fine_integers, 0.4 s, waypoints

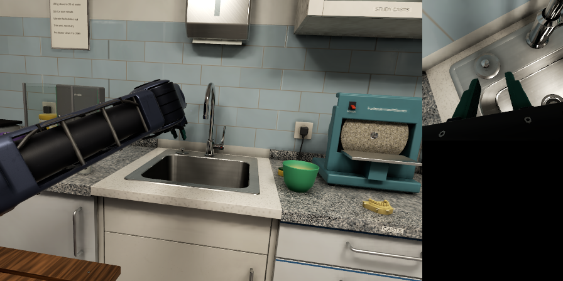R 237 1015 268, 17 57 -80, 96 -28 0, 40. Camera 564 -221 499, -14 97 -19, 99 15 6
23733,101489,26790,-21394,-16043,-7042,3972

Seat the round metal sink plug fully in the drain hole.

23020,103852,26254,-21241,-16078,-7152,3972
